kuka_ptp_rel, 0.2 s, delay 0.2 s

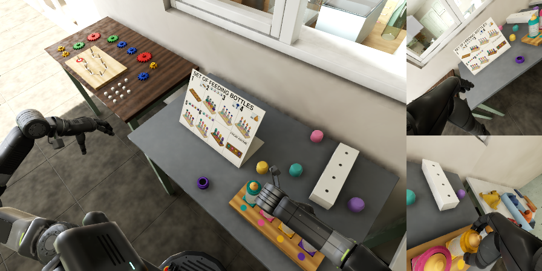R joints 108 53 -112 123 68 -105 138, 409 -300 147, 0 0 -100, 34 -94 0, 47, tips 14 12 124, 23 75 126, 6 74 125, -10 43 56, -22 42 51. L joints 100 103 -71 118 103 -77 -2, 329 434 293, 0 -1 -100, -94 34 0, 96, tips 15 12 123, 21 -106 124, 4 -106 125, -13 -107 122, -28 -104 102. Torso joints 280. Base. Camera 97 -199 974, 49 33 -81, 45 -89 -10

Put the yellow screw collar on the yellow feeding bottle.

R: PTP_REL {A1 2.72, A2 8.83, A3 -2.68, A4 3.65, A5 -6.15, A6 14.35, A7 -22.50}
R: GRIP(60.3)
R: SET_thumb({thumb_x 0.2, thumb_y -5.7, thumb_z 0.0})
R: SET_index({index_x 0.1, index_y 8.3, index_z 0.1})
R: SET_middle({middle_x -0.1, middle_y 10.1, middle_z 0.1})
R: SET_ring({ring_x 0.2, ring_y -1.3, ring_z 4.3})
R: SET_little({little_x 0.3, little_y -1.1, little_z 2.4})
L: PTP_REL {A1 0.05, A2 -0.04, A3 0.08, A4 -0.07, A5 0.04, A6 -0.11, A7 0.00}
